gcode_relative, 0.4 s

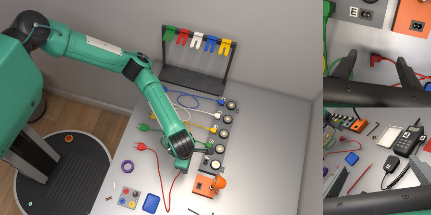R 611 -287 166, 45 76 -47, 74 -61 -27, 110. L 663 167 77, 13 5 -99, 11 -99 -4, 70. Camera 736 -194 1257, -19 41 -89, 92 39 -2

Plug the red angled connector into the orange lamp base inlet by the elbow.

T2 G91 G1 X-0.5 Y0.4 Z-15.5 A-2.8 B14.7 C2.9 S62.1
